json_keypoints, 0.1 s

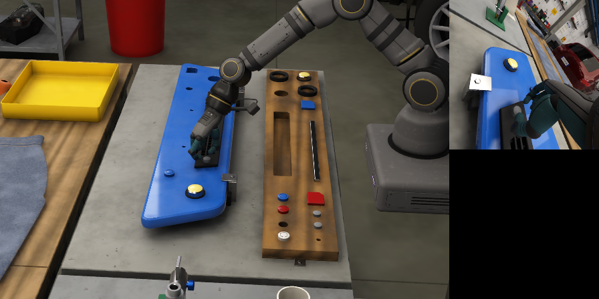R 573 54 51, 0 0 -100, 71 70 0, 13, tips 14 21 91, 14 56 92, 5 37 58. Base. Camera 454 1587 969, 4 -86 -50, -100 -6 2
{"arm": {"points": [573.2, 54.3, 170.9, 561.7, 42.7, 50.9, 585.1, 65.8, 50.9], "thumb": [14.1, 20.9, 90.6], "index": [14.3, 56.0, 92.1], "middle": [5.3, 36.8, 57.6]}, "base": [0.0, 0.0, 0.000]}

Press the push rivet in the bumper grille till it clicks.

{"arm": {"points": [580.1, 62.1, 170.7, 568.8, 50.8, 50.7, 591.6, 73.4, 50.7], "thumb": [14.1, 22.3, 90.7], "index": [14.1, 56.4, 92.1], "middle": [5.3, 36.9, 60.7]}, "base": [0.1, 0.1, 0.000]}
